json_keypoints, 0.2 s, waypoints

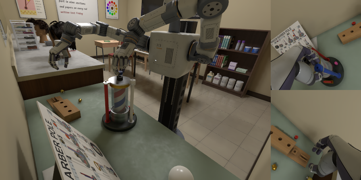R 620 -381 223, 0 0 -100, 100 0 0, 34, tips 15 22 124, 24 71 125, 6 71 125, -10 40 66, -21 39 60. L 479 -36 251, 0 -1 -100, -99 -13 0, 28, tips 16 -25 125, 24 -68 126, 6 -68 126, -10 -40 66, -21 -40 59. Base. Camera 932 446 470, -69 -58 -44, -66 75 5
{"right": {"points": [620.3, -380.8, 342.5, 593.6, -381.2, 222.5, 647.2, -381.2, 222.6], "thumb": [15.1, 22.4, 124.1], "index": [24.1, 71.1, 125.3], "middle": [5.9, 70.9, 125.4], "ring": [-9.6, 40.4, 65.8], "little": [-21.4, 39.2, 59.8]}, "left": {"points": [479.7, -35.2, 371.2, 455.4, -39.4, 251.3, 503.2, -33.0, 251.1], "thumb": [15.5, -25.2, 124.6], "index": [23.5, -68.5, 125.6], "middle": [6.1, -68.2, 125.5], "ring": [-9.8, -40.4, 66.0], "little": [-21.1, -39.9, 58.9]}, "base": [0.0, 0.0, 0.000]}

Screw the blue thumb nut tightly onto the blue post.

{"right": {"points": [620.3, -381.0, 342.5, 593.6, -381.2, 222.5, 647.3, -381.3, 222.5], "thumb": [14.4, 22.5, 124.1], "index": [24.0, 71.0, 125.3], "ring": [-9.6, 40.4, 66.0], "little": [-21.2, 39.2, 59.8]}, "left": {"points": [480.2, -35.8, 370.4, 459.9, -50.8, 250.6, 498.9, -21.9, 250.2], "thumb": [15.4, -25.3, 124.5], "index": [23.6, -68.5, 125.6], "middle": [6.0, -67.4, 125.4], "ring": [-9.9, -40.4, 65.3], "little": [-21.3, -38.9, 59.8]}}
